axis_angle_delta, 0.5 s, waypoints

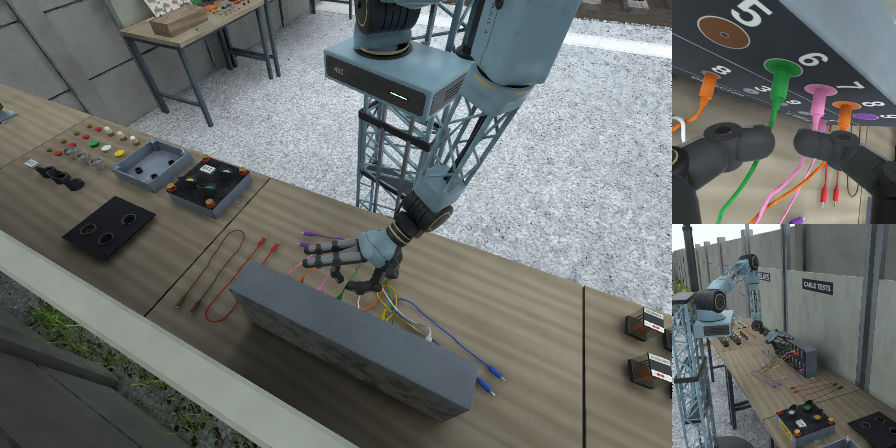R 528 294 166, 71 -26 -66, 36 -66 65, 13, tips 0 -19 158, 30 125 157, 0 17 160, -30 121 161. Camera 781 546 855, -43 -46 -78, -70 71 -3

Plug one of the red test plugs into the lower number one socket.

position: -6.2 -7.6 8.7; rotation: -0.42 0.68 0.60 34.8; gripper: 2.3; thumb: 0.0 -0.5 0.0; index: 0.0 0.0 0.0; middle: 0.0 0.5 0.0; ring: 0.0 0.4 -0.4
